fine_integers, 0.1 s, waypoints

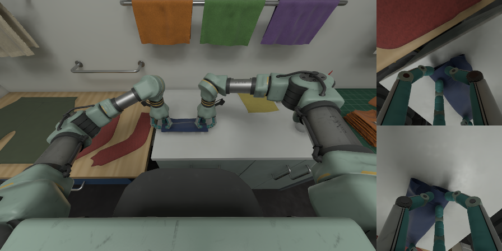R 517 -87 452, 0 0 -100, -100 -1 0, 26, tips 0 -21 147, 18 11 146, -18 10 147. L 513 131 452, -1 -1 -100, 100 2 -1, 26, tips 0 22 147, 18 -10 146, -18 -10 146. Base. Head 0 52. Camera 102 0 973, 62 0 -79, 0 -100 0
51693,-8664,45166,-22345,22075,-62,2631,0,-2117,14665,1843,1082,14627,-1810,1049,14662,51318,13120,45192,21967,22399,-234,2614,0,2153,14661,1809,-1031,14623,-1810,-1037,14619,0,0,0,-23,9019

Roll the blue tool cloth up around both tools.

51665,-8688,44217,-22398,22095,-6,2658,0,-2141,14673,1880,1096,14611,-1821,1050,14644,51289,13105,44262,21984,22459,-334,2660,0,2178,14670,1836,-1058,14636,-1847,-1045,14632,-6,-14,1,-69,9014
